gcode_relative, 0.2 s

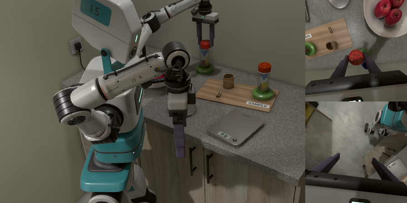R 324 -392 383, 0 0 -100, 0 100 0, 128. L 413 612 206, 0 -2 -100, -85 53 -1, 58. Base. Camera 386 -1257 1076, -13 83 -54, 99 9 -10

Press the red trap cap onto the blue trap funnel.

T2 G91 G1 X-4.5 Y37.9 Z12.4 A-0.1 B-0.3 C-0.3 S50.7
